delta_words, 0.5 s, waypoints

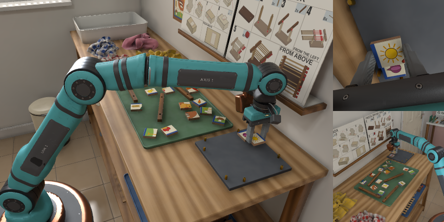R 311 598 753, 0 100 0, -93 0 -36, 48. Camera 646, 0 55 84, 100 0 0

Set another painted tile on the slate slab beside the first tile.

R right 1 down 16 tipaway 0 close 2
